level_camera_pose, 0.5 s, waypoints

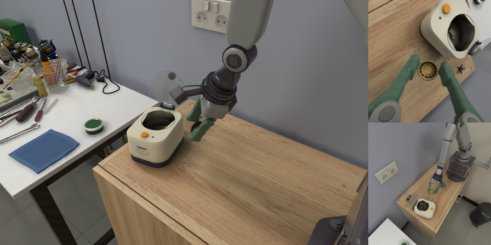R 14 384 490, -35 90 26, -4 -29 96, 40. Camera 511, -2 61 80, 100 3 0
R503596372465590526496471596040

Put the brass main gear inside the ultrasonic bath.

R484591388492599509533494594034
